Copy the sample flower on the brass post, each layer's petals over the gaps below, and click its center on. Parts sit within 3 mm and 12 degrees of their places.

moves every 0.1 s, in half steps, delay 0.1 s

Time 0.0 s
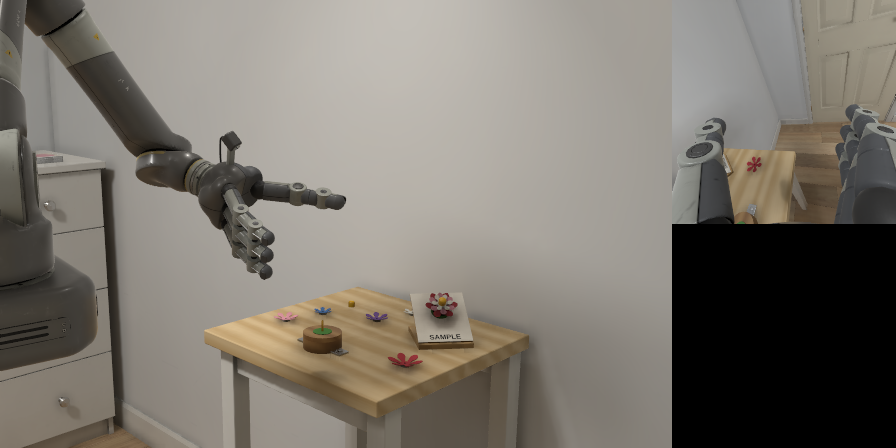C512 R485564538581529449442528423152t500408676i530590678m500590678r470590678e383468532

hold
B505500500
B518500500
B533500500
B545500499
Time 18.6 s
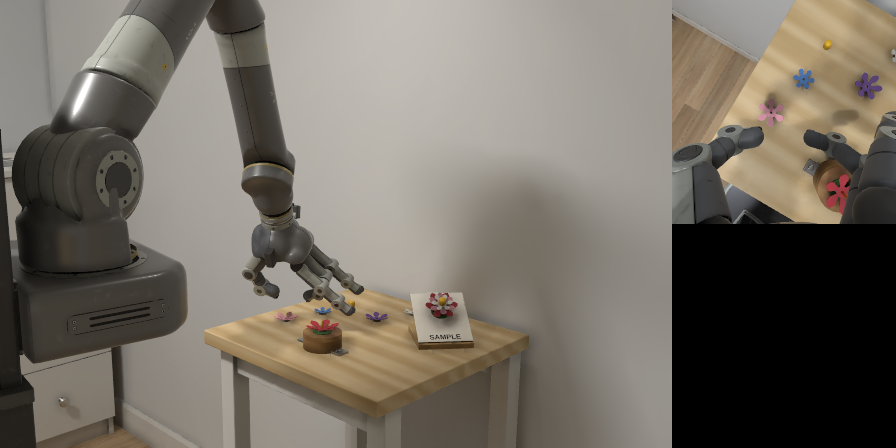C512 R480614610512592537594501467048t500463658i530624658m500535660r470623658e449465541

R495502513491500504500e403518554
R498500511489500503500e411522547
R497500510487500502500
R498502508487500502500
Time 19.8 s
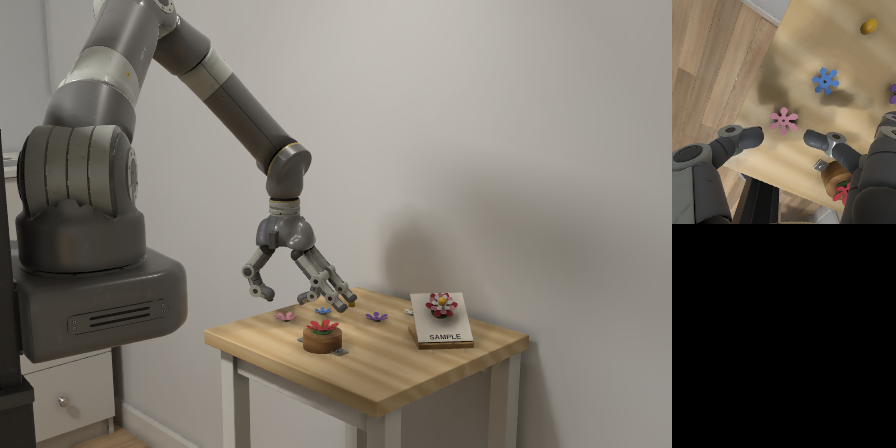C512 R477620617500600500594500467048t500463658i530624658m500535660r470623658e422487565

R500510500
hold
hold
hold
R500500500
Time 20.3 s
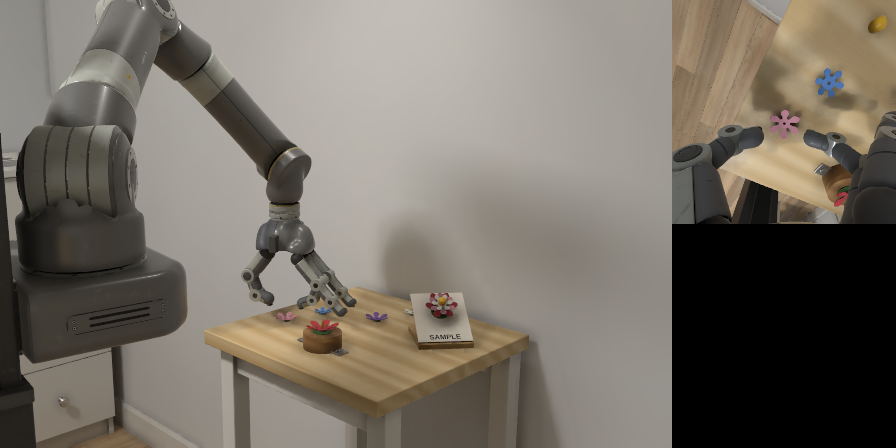C512 R477621618500600500594500467048t500463658i530624658m500535660r470623658e423488566

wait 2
R503514499t500502500m500498500
R505526499t500505500i500499500m500492498r500500499
R503528499t500502500i500501499m500498500r500501499
R500524500500498500500t500507498i500499500m500489496r500499500
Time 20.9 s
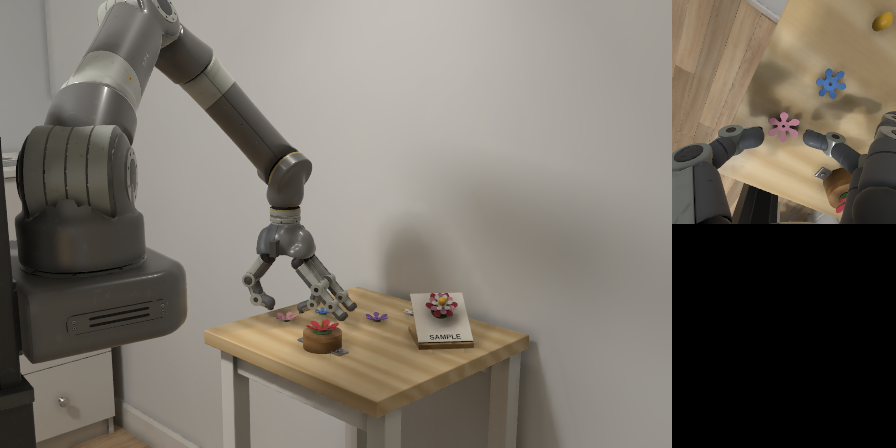C512 R478625617500600500594500467042t500465658i530622660m500531659r470622659e424490568

R500514500t500499500i500503497m500503501r500503497
Ri500505496m500503501r500505496
Ri500503497r500503497
Ri500505496r500505496
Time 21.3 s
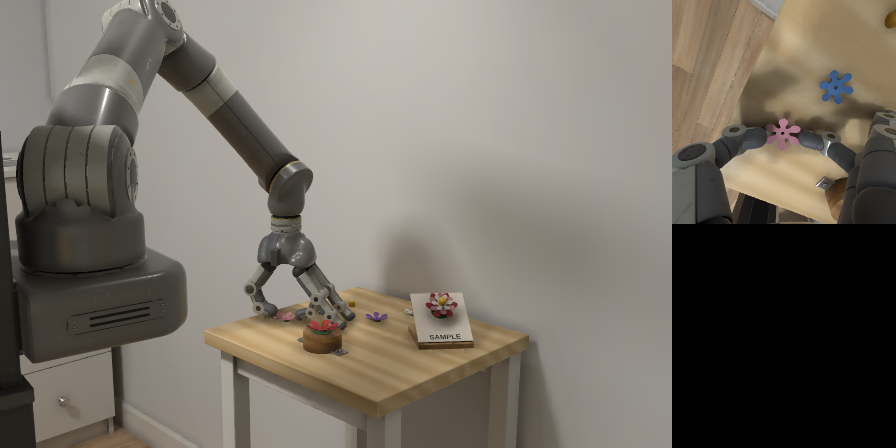C512 R478628618500600500595500468042t500466657i530622660m500531660r470622660e424491568

Rt500506500m500496500
Rt500507500m500495500
hold
Rt500504500m500495500
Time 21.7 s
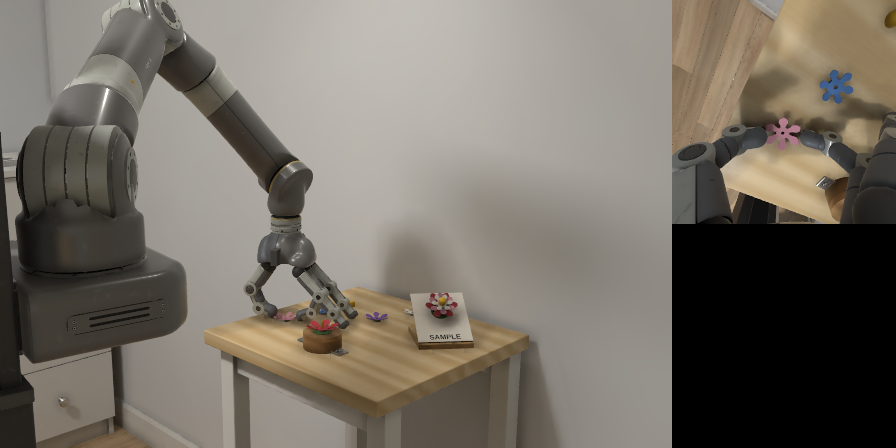C512 R478628617500600500595500468035t500470658i530625657m500528660r470625657e424491568

Rt500503500m500495500
Rt500497500m500499500
Rt500499499i500498502m500498499r500498502
Ri500495505r500494505
Rt500502500i500493506m500496499r500493506
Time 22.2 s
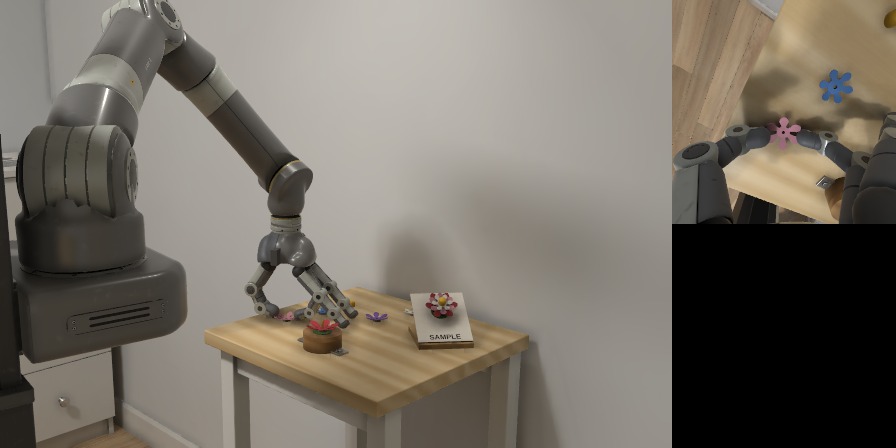C512 R478628617500600500595500468031t500471657i530623658m500525660r470623659e424491568

Rt500502500i500494505r500494505
R500498500i500495504m500498499r500494505
R500496500i500496503
R500494500t500502500m500498500r500497502
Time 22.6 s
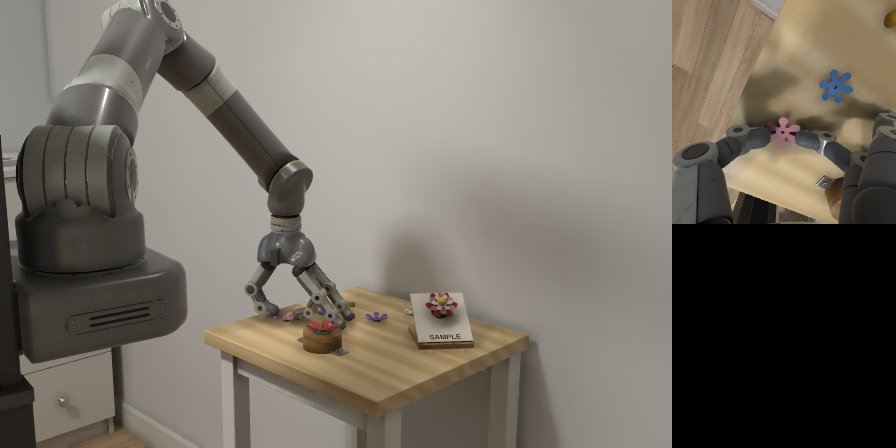C512 R477627617500600500595500468028t500472657i530617664m500523659r470617664e424491568

R501484498i500498502r500500499
R501472498i500498502r500501499
R503454495500502500500t500502499i500498501m500498499r500498501
R509440485500506500500i500501499m500497499r500496503
